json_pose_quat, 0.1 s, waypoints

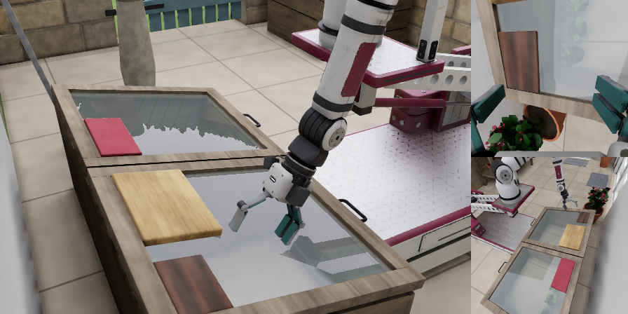R 798 324 128, 54 -1 -84, -84 0 -54, 120. Camera 1150 942 764, -37 -76 -54, -89 45 -1
{"arm": {"position": [0.798, 0.324, 0.128], "rotation": [0.197, -0.677, 0.680, -0.200], "gripper": 0.120}}

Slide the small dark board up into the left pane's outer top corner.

{"done": true}
